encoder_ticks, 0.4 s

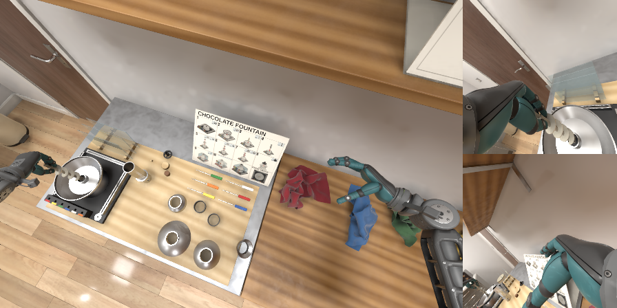R joints -38 37 27 116 117 -56 -4, 357 -309 424, -1 94 -34, 100 1 1, 96, tips 15 -12 123, 21 106 124, 4 106 125, -13 107 122. L joints 51 88 -93 79 54 -8 43, 447 684 276, 8 10 -99, -96 -24 -10, 5, tips 15 -34 125, 24 -54 125, 7 -53 124, -10 -42 59. Torso joints 646. Base. Head 0 68. Camera 217 0 984, 37 0 -93, 0 -100 0
1610,2470,2359,3372,3382,1407,2001,96,15,-12,123,21,106,124,4,106,125,-13,107,122,2630,3047,986,2951,2658,1959,2539,5,15,-34,125,24,-54,125,7,-53,124,-10,-42,59,646,0,0,2048,2047,2824

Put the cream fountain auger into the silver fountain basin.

1610,2470,2359,3372,3382,1407,2001,96,15,-12,123,21,106,124,4,106,125,-13,107,122,2615,3035,989,2936,2620,1970,2580,0,15,-41,124,23,-52,125,6,-51,123,-10,-42,59,646,0,0,2048,2045,2824
